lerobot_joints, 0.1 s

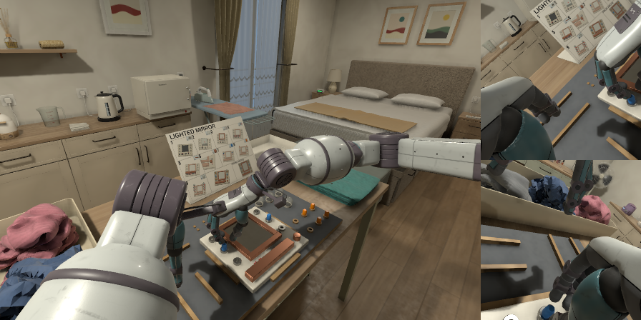R joints 93 32 -81 110 52 -58 32, 672 97 92, 6 4 -100, 65 76 7, 13, tips 21 40 153, 34 73 154, 10 73 154. L joints 61 61 -32 123 58 -77 27, 649 278 172, 0 0 -100, -94 34 0, 119, tips 21 12 152, 30 -128 154, 6 -128 154. Torso joints 477. Base. Camera 259 440 599, 65 -62 -44, -68 -73 2
{"right_j1.pos": 92.6, "right_j2.pos": 32.0, "right_j3.pos": -80.8, "right_j4.pos": 110.0, "right_j5.pos": 51.7, "right_j6.pos": -58.2, "right_j7.pos": 32.0, "right_grip.pos": 11, "right_thumb_x.pos": 21.0, "right_thumb_y.pos": 39.8, "right_thumb_z.pos": 152.8, "right_index_x.pos": 34.4, "right_index_y.pos": 73.1, "right_index_z.pos": 154.1, "right_middle_x.pos": 9.5, "right_middle_y.pos": 72.9, "right_middle_z.pos": 154.2, "left_j1.pos": 60.9, "left_j2.pos": 61.0, "left_j3.pos": -31.8, "left_j4.pos": 123.2, "left_j5.pos": 58.5, "left_j6.pos": -76.7, "left_j7.pos": 26.7, "left_grip.pos": 100, "left_thumb_x.pos": 21.4, "left_thumb_y.pos": 12.0, "left_thumb_z.pos": 152.3, "left_index_x.pos": 29.7, "left_index_y.pos": -127.7, "left_index_z.pos": 154.2, "left_middle_x.pos": 5.9, "left_middle_y.pos": -128.4, "left_middle_z.pos": 154.5, "t1.pos": 476.7, "forward.pos": 0.0, "left.pos": 0.0, "turn_left.pos": 0.0}

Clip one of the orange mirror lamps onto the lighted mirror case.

{"right_j1.pos": 93.1, "right_j2.pos": 37.1, "right_j3.pos": -79.9, "right_j4.pos": 113.5, "right_j5.pos": 54.6, "right_j6.pos": -57.9, "right_j7.pos": 30.1, "right_grip.pos": 22, "right_thumb_x.pos": 21.0, "right_thumb_y.pos": 34.8, "right_thumb_z.pos": 152.8, "right_index_x.pos": 34.4, "right_index_y.pos": 80.9, "right_index_z.pos": 154.4, "right_middle_x.pos": 9.5, "right_middle_y.pos": 81.5, "right_middle_z.pos": 154.5, "left_j1.pos": 60.9, "left_j2.pos": 60.9, "left_j3.pos": -31.9, "left_j4.pos": 123.2, "left_j5.pos": 58.3, "left_j6.pos": -76.7, "left_j7.pos": 26.7, "left_grip.pos": 100, "left_thumb_x.pos": 22.0, "left_thumb_y.pos": 11.6, "left_thumb_z.pos": 152.3, "left_index_x.pos": 29.7, "left_index_y.pos": -127.7, "left_index_z.pos": 154.0, "left_middle_x.pos": 6.0, "left_middle_y.pos": -128.4, "left_middle_z.pos": 154.4, "t1.pos": 476.9, "forward.pos": -0.1, "left.pos": 0.0, "turn_left.pos": 0.0}
